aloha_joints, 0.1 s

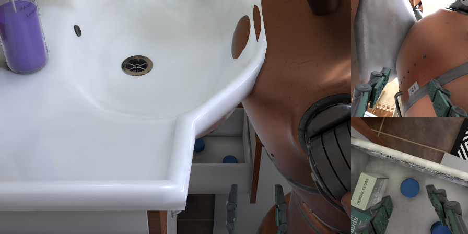R joints 4 64 -42 128 9 -71 -57, 394 -395 231, 14 -19 -97, -84 -55 -2, 64. L joints -9 25 -6 114 164 -96 75, 298 137 598, 0 -57 82, -100 6 4, 70. Torso joints 12. Camera 418 819 1476, 3 -71 -70, -100 -1 -3
[-0.153, 0.431, -0.102, 1.995, 2.861, -1.669, 1.306, 0.51, 0.069, 1.125, -0.732, 2.229, 0.154, -1.237, -0.996, 0.46, 0.012]

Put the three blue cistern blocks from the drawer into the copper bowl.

[-0.153, 0.431, -0.102, 1.995, 2.861, -1.669, 1.306, 0.51, 0.070, 1.123, -0.733, 2.225, 0.152, -1.234, -0.997, 0.46, 0.012]
